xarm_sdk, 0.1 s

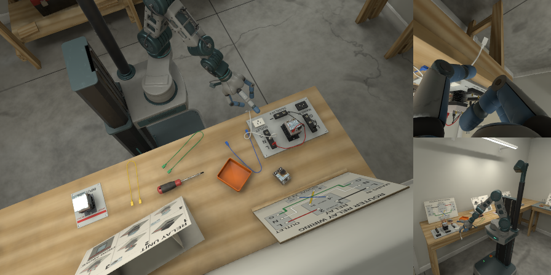R 399 -194 900, 41 -43 -80, 91 23 35, 33, tips 0 -26 157, -24 0 99, 0 26 158, -126 0 136. Base. Camera 77 -739 1996, 8 38 -92, 93 -37 -7
arm.set_servo_cartesian([399.3, -194.4, 900.0, 156.7, 29.0, 92.5])
arm.set_gripper_position(176)
arm.move_thumb(0.0, -26.2, 157.4)
arm.move_index(-24.1, 0.0, 98.9)
arm.move_middle(0.0, 26.1, 157.5)
arm.move_ring(-126.1, 0.0, 135.8)
base.move(0.0, 0.0, 0.0)

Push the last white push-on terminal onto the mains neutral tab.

arm.set_servo_cartesian([397.5, -195.6, 849.4, 165.9, 28.8, 106.4])
arm.set_gripper_position(175)
arm.move_thumb(0.0, -26.3, 157.0)
arm.move_index(-24.2, 0.0, 98.7)
arm.move_middle(0.0, 25.9, 157.5)
arm.move_ring(-126.0, 0.0, 136.0)
